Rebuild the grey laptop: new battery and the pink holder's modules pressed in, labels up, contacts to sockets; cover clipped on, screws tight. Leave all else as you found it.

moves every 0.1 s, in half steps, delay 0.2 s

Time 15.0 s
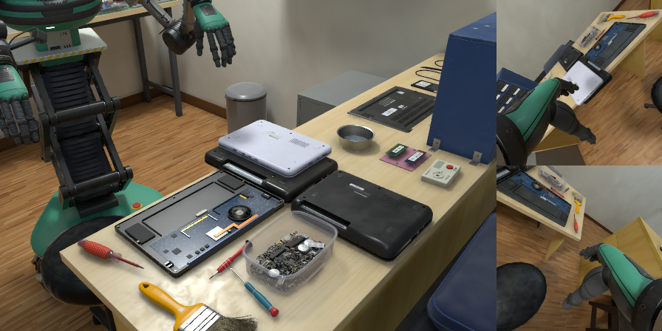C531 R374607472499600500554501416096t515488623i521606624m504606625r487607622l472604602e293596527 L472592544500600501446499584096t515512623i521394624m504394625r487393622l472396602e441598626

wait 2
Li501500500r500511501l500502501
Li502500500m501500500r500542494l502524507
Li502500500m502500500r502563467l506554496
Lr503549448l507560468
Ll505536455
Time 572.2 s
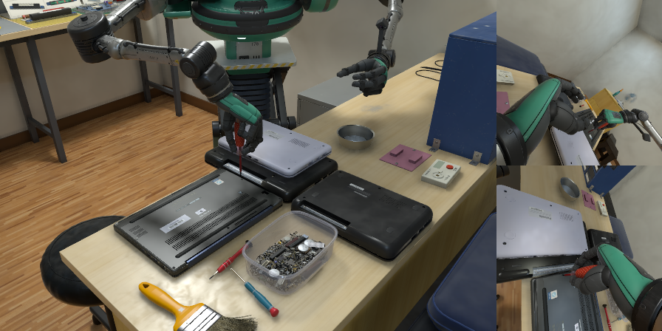C531 R493621468488599490598513512010t519533624i524559625m506556625r490543556l478542551e407568514 L558594509410500456456500590042t515482624i523425626m506425625r490460566l479461560e615562624

R500492500
R499486502500508500500
R492490507500544500500
R484496513500586500500
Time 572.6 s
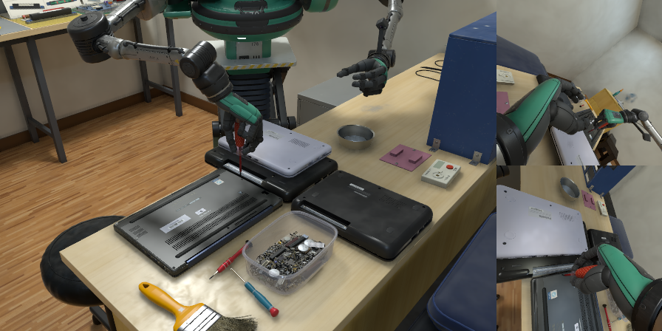C531 R493620468488599490598513512010t518533625i524558625m506556625r490543556l478542551e407568514 L558594508410500456456500590042t515482624i523425626m506425625r490460566l479461560e615562624

R474500526500606500500t500513495e457508534
R465498534500610500500t500515495i498492497m500496499e463514537
R460502537500614500500t500517494i497491496m500495498e473514530
R458504536500616500500e488514518
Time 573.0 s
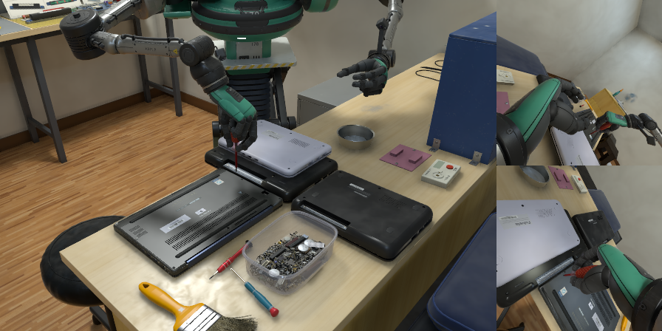C531 R490619471484599497592514462010t518533625i525558626m506557625r490543556l478542551e400568519 L558594508410500456456500590042t515482624i523425626m506425625r490460566l479461560e615562624

R465508531500616500500i498491497e509522502
R472508521500614500500e528524484
R484504513502580501500e529512480
R495502506500534503500
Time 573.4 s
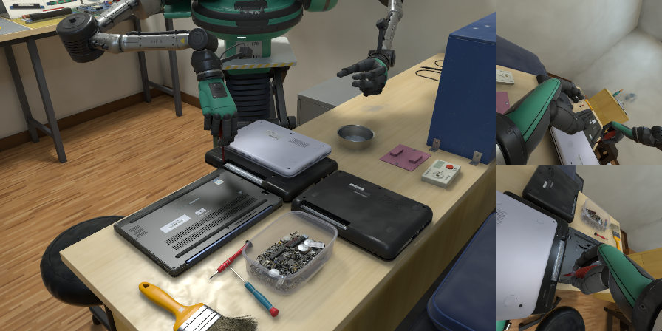C531 R482620479488599510534513407010t517533624i524559625m506556625r490543556l478542551e397571523 L558594509410500456456500590042t515482624i523425626m506425625r490460566l479461560e615562624

hold
hold
R502500501500460500500t499517494
R503500503501418498500
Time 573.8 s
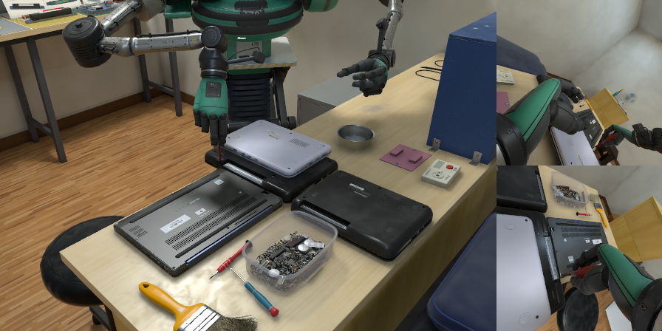C531 R480621481492599513499513401009t517533624i524558625m506556625r490543556l478542551e401573521 L558595508410500456456500590042t515482624i523425626m506425625r490460566l479461560e615562624

R502498507500400497500
R502498507498398496500
R501498506500398497500e467470522
R500498503500404497500
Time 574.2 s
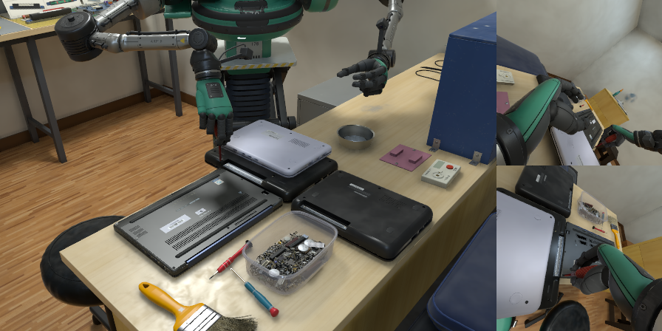C531 R480621481487599509544513411009t517533624i524558625m506556625r490543556l478542551e394570525 L558594508410500456456500590042t515482624i523425626m506425625r490460566l479461560e615562624

R503498500499438494500
R501498498
hold
R499498502500500500500t498516494
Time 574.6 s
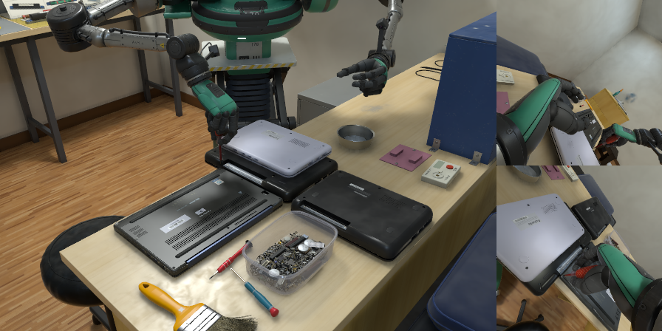C531 R481621482487599500588512453009t517533624i524558625m506556625r490543556l478542551e389565528 L558595508410500456456500590042t515482624i523425626m506425625r490460566l479461560e615562624

R500500500500494500500
R500500500500460503500
R499500502500422503500
R498498499500402500500
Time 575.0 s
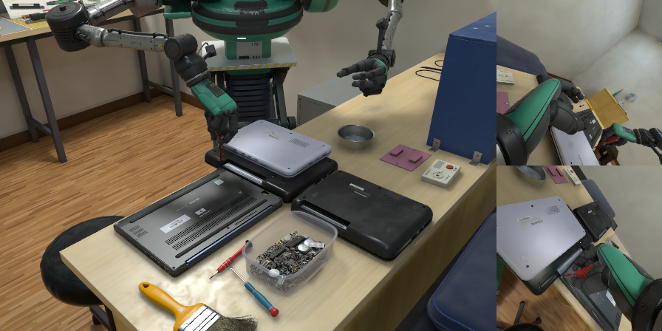C531 R481621482487599499589511456010t516533624i524558625m506556625r490543556l478542551e389565529 L558594509410500456456500590042t515482624i523425626m506425625r490460566l479461560e615562624

R497498497498400499500
R497498497498398499500
R496500499500404500500e540502463
R498498499500440500500
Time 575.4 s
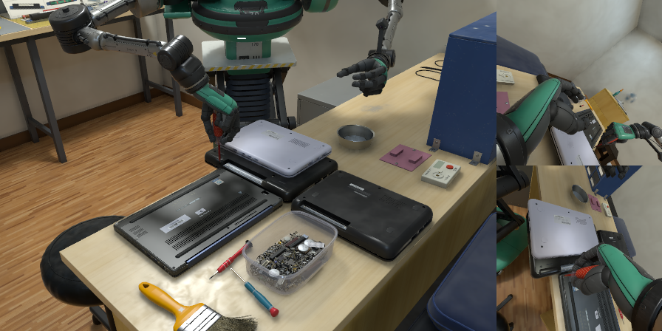C531 R480621481489599491598512517010t515533624i524558625m506557625r490543556l478542551e393566525 L558595508410500456456500590042t515482624i523425626m506425625r490460566l479461560e615562624

R500498500500478500500
hold
Rt501517494i498493497
R500500500499494502500
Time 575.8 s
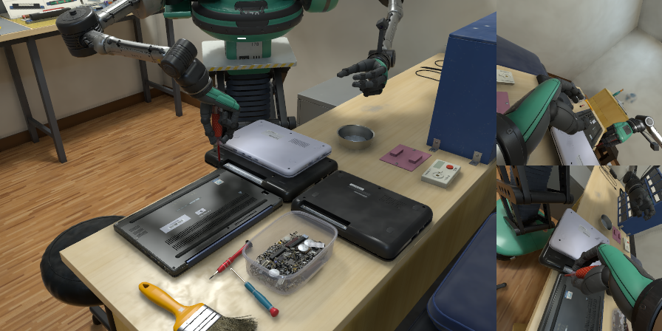C531 R480621481495599487580512558010t515533624i524558625m506557625r490543556l478542551e399566519 L558595508410500456456500590042t515482624i523425626m506425625r490460566l479461560e615562624

R500500500499458502500
R497500500499422502500
R497498500499402502500t500515495i499493498
R497498500499398502500t500517495i499492498e559494462
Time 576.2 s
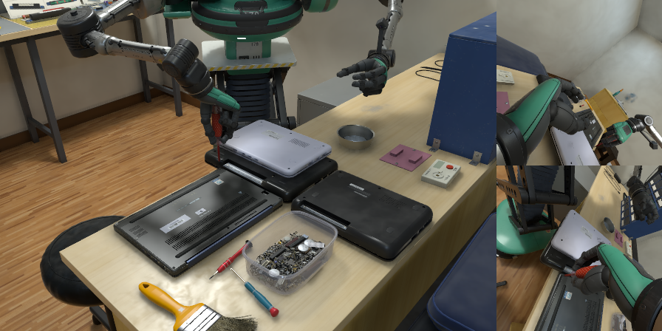C531 R480621481496599486573512568010t516533624i524558625m506557625r490543556l478542551e401567518 L558594509410500456456500590042t515482624i523425626m506425625r490460566l479461560e615562624

R497500500500398503500t500517494
R497500500500404503500
R499500502500438503500
R499498502499476502500
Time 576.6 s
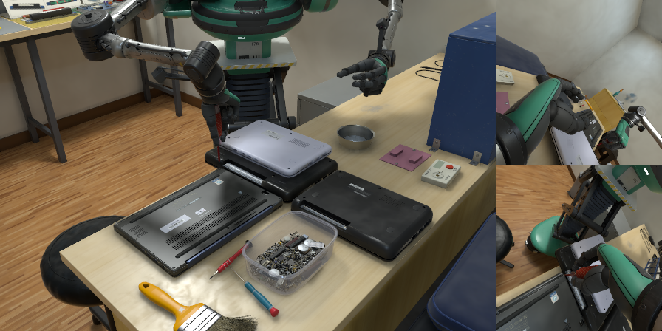C531 R480621481506599486510513599010t515533624i525558625m506557625r490543556l478542551e412566511 L558594508410500456456500590042t515482624i523425626m506425625r490460566l479461560e615562624

hold
hold
R498504499
R501510498
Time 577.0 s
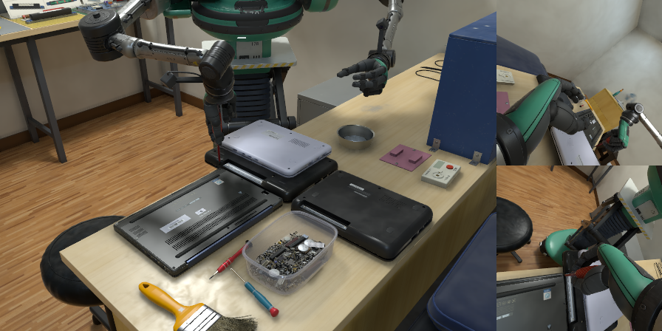C531 R480621481509599488483513598009t515533624i525558625m506557625r490543556l478542551e415566509 L558595508410500456456500590042t515482624i523425626m506425625r490460566l479461560e615562624

R500510500
R500506500
hold
hold
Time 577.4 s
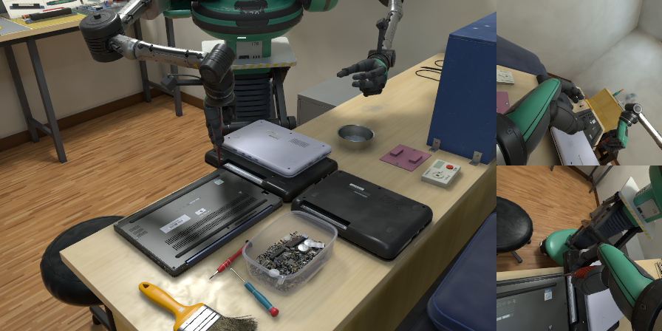C531 R480622481509599488483513598009t515533624i525558625m506557625r490543556l478542551e416566509 L558595508410500456456500590042t515482624i523425626m506425625r490460566l479461560e615562624

R500500500
Rt502517494m499494497
hold
R500500503
R500502503
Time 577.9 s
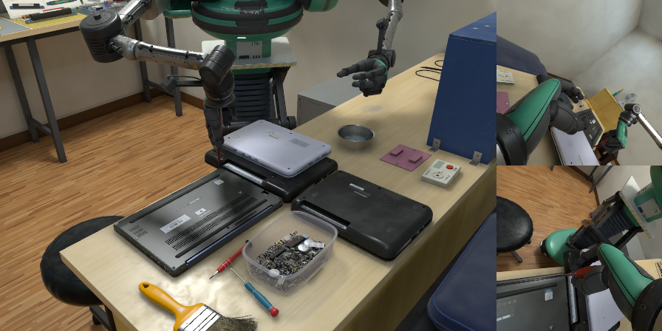C531 R480623481509599488483513598009t516533624i525558625m506557625r490543556l478542551e416567509 L558595508410500456456500590042t515482624i523425626m506425625r490460566l479461560e615562624

hold
R500502500
R500504500
R500504500
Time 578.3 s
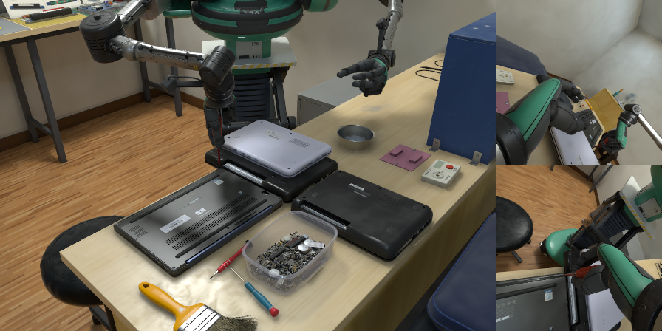C531 R480623481509599488483513598009t516533624i525558625m505556625r490543556l478542551e416567509 L558595508410500456456500590042t515482624i523425626m506425625r490460566l479461560e615562624

R500502500
R500500500
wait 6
R500500497i497492497m501495498
hold
hold
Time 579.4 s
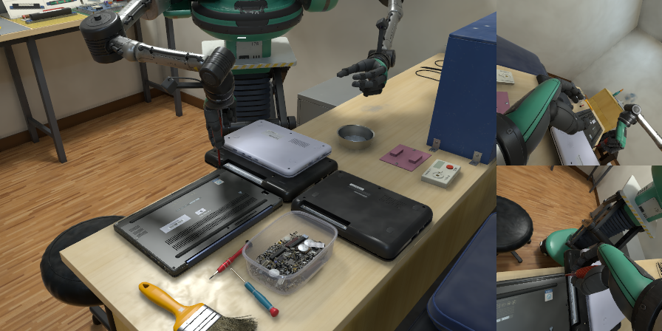C531 R480624481509599488483513598009t516533624i525558625m505556625r490543556l478542551e416567509 L558595509410500456456500590042t515482624i523425626m506425625r490460566l479461560e615562624

R500500500
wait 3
R500500503
hold
hold
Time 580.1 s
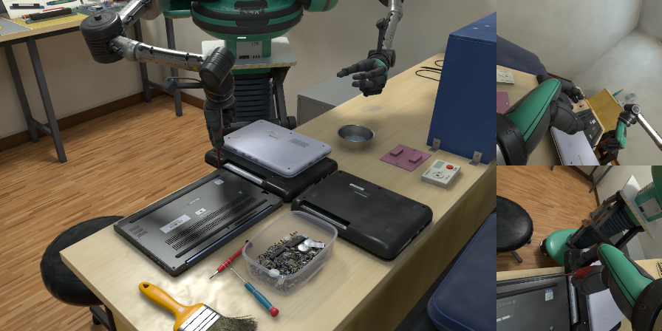C531 R480624481509599488483513598010t516533624i524558625m506557625r490543556l478542551e416567509 L558595509410500456456500590042t515482624i523425626m506425625r490460566l479461560e615562624

Rt500516495
hold
R500500500500502500500
R500502500500514500500
R500502500500528500500
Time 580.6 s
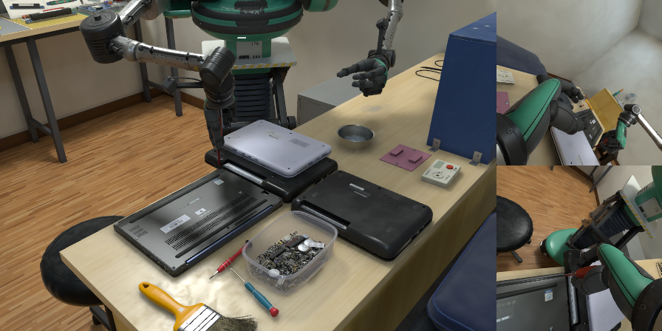C531 R480624481509599488483513598010t516533624i524558625m506556625r490543556l478542551e416567509 L558595508410500456456500590042t515482624i523425626m506425625r490460566l479461560e615562624

R500504500500542500500
R500504500500556500500
R502504501501572498500
R502504501501586498500
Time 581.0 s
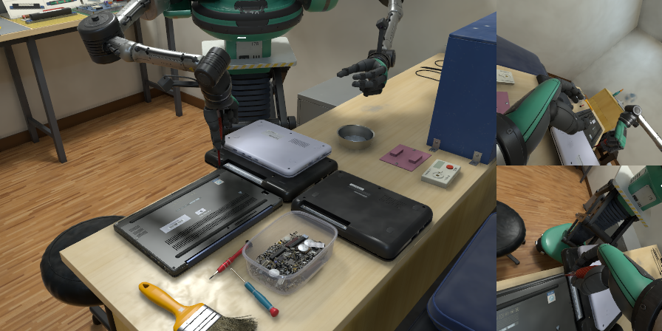C531 R480624481507599486501514599010t516533624i524558625m506556625r490543556l478542551e414568510 L558594509410500456456500590042t515482624i523425626m506425625r490460566l479461560e615562624

R500504500500588500500
R500504500500584500500
R500504500501570498500
R500504500501554498500
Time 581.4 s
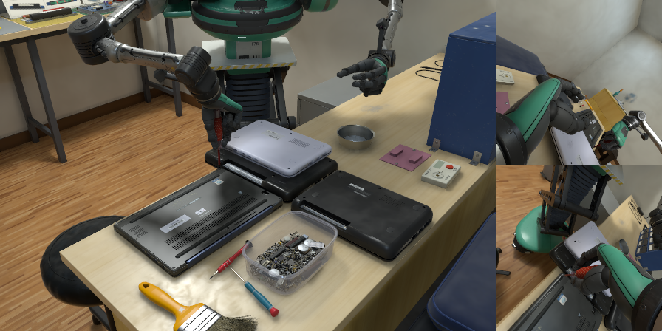C531 R480624481498599485554514583010t516532624i524558625m506556625r490543556l478542551e405570516 L558595509410500456456500590042t515482624i523425626m506425625r490460566l479461560e615562624

R500504500500532500500
hold
hold
hold
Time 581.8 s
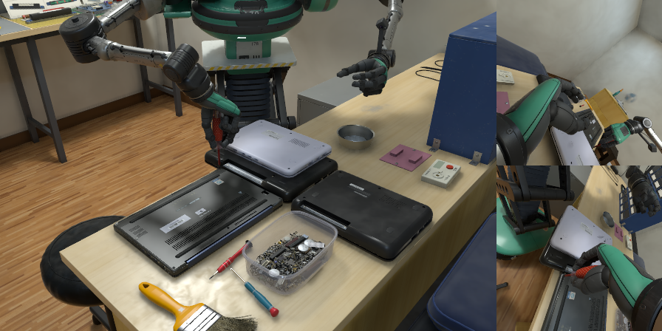C531 R480624481493599487582513555010t516532624i524558625m506556625r490543556l478542551e399570521 L558594509410500456456500590042t515482624i523425626m506425625r490460566l479461560e615562624

R499504502502508501500
R500504500502522501500
R500504500500538500500
R500506500500552500500
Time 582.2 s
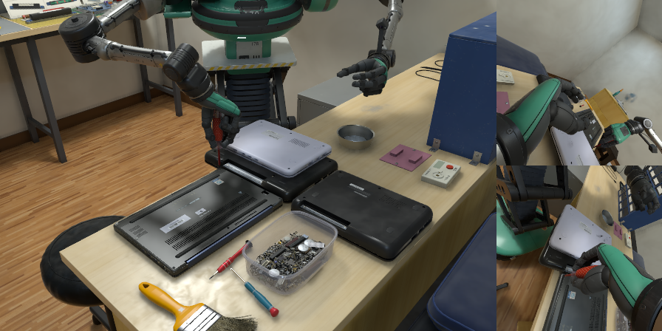C531 R480624481492599487584514553010t516532624i524558625m506556625r490543556l478542551e399570521 L558595509410500456456500590042t515482624i523425626m506425625r490460566l479461560e615562624

R500506500500564500500
R500506497502578501500
R500504497503584500500
R498506499500584500500
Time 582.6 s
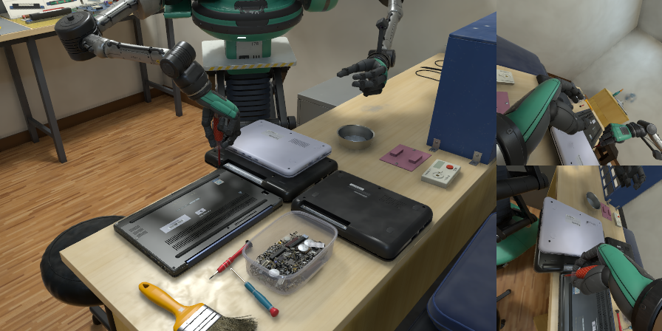C531 R480624481488599490597514520010t516532624i523558625m506556625r490543556l478542551e395570525 L558594509410500456456500590042t515482624i523425626m506425625r490460566l479461560e615562624

R498506499500576500500
R497504500500564500500
R499504502500544500500
R500504500500522500500
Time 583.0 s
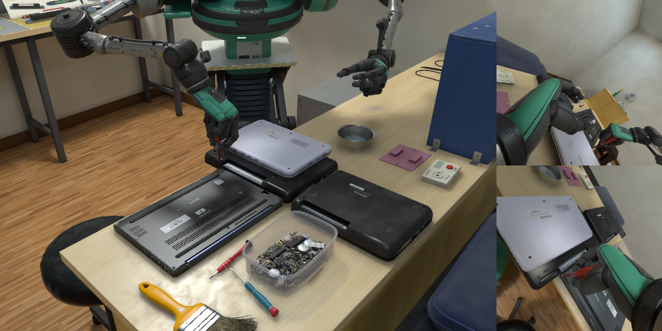C531 R480624481485599499592514463010t516532624i523558625m506557625r490543556l478542551e391570529 L558594509410500456456500590042t515482624i523425626m506425625r490460566l479461560e615562624

hold
hold
R499502502
R500500500
